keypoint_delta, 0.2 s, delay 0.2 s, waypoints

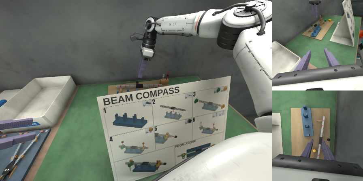R 25 317 515, -21 98 -1, -5 0 100, 38. L -356 302 147, 57 57 58, 71 0 -70, 60. Base. Head -25 42. Camera 463, 0 67 75, 100 0 0

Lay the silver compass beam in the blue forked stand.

R499574521498500501498500501 L500500501500500499500501498 B500500500
